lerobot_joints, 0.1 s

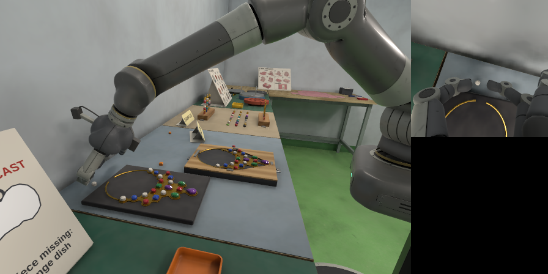R joints -46 50 -17 71 -1 34 81, 741 457 841, 49 20 -85, 52 -85 10, 28, tips 0 -27 158, 30 125 157, 0 25 160, -30 125 157. Torso joints 624. Base. Camera 217 747 1134, 50 -80 -33, -84 -54 5
{"j1.pos": -46.0, "j2.pos": 49.6, "j3.pos": -16.6, "j4.pos": 71.1, "j5.pos": -0.9, "j6.pos": 34.4, "j7.pos": 81.1, "grip.pos": 18, "thumb_x.pos": 0.0, "thumb_y.pos": -26.5, "thumb_z.pos": 158.1, "index_x.pos": 30.3, "index_y.pos": 124.9, "index_z.pos": 156.7, "middle_x.pos": 0.0, "middle_y.pos": 24.8, "middle_z.pos": 160.3, "ring_x.pos": -30.3, "ring_y.pos": 124.8, "ring_z.pos": 156.9, "t1.pos": 624.2, "forward.pos": 0.0, "left.pos": 0.0, "turn_left.pos": 0.0}

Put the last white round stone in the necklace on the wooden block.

{"j1.pos": -46.1, "j2.pos": 49.9, "j3.pos": -16.6, "j4.pos": 71.6, "j5.pos": -0.6, "j6.pos": 33.0, "j7.pos": 81.6, "grip.pos": 18, "thumb_x.pos": 0.0, "thumb_y.pos": -26.4, "thumb_z.pos": 158.3, "index_x.pos": 30.3, "index_y.pos": 125.1, "index_z.pos": 157.1, "middle_x.pos": 0.0, "middle_y.pos": 24.9, "middle_z.pos": 160.5, "ring_x.pos": -30.3, "ring_y.pos": 124.2, "ring_z.pos": 156.8, "t1.pos": 624.2, "forward.pos": 0.0, "left.pos": 0.0, "turn_left.pos": 0.0}
